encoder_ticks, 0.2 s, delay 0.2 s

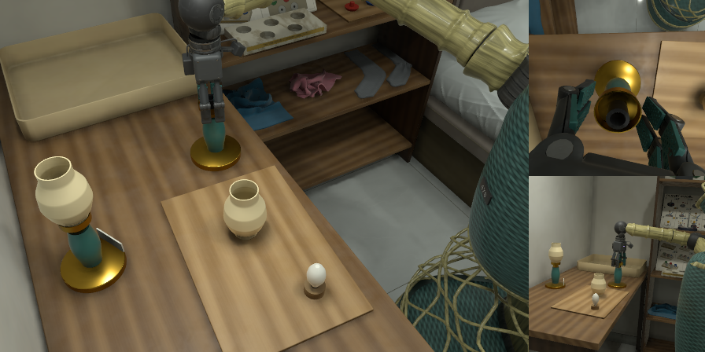R joints 109 38 84 91 -75 -96 -141, 793 -148 948, 0 0 -100, -25 97 0, 72. Torso joints 437. Base. Camera 611 720 1597, 5 -71 -70, -100 -7 0
3290,2475,3005,3086,1195,958,446,72,437,0,0,2048

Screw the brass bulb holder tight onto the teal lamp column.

3291,2475,3004,3087,1196,959,450,34,438,0,0,2048
